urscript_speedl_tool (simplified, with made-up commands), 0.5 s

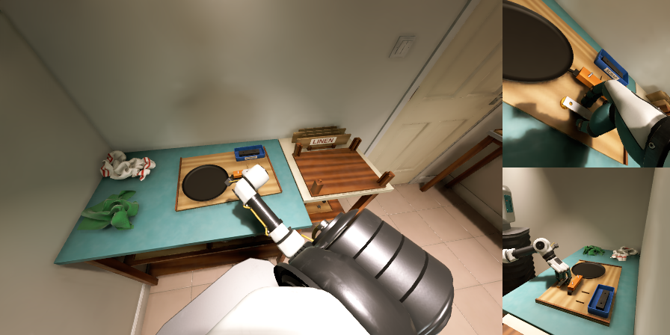R -14 660 479, 0 100 0, -22 0 98, 33, tips 15 23 124, 24 71 126, 7 71 125, -10 40 66, -22 39 60. Base. Head -38 47. Camera 1493, 1 74 68, 100 -1 0

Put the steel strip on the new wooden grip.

speedl(in_tool([0.000, 0.000, 0.000, 0.00, 0.00, 0.00]), a=5)
rq_move(217)
set_thumb([0.000, 0.016, -0.001])
set_index([0.000, -0.019, -0.001])
set_middle([0.000, -0.020, -0.001])
set_ring([0.000, 0.000, 0.001])
set_little([0.000, 0.000, 0.000])
set_base([0.000, 0.000, 0.000])
set_head([0.00, 0.00])
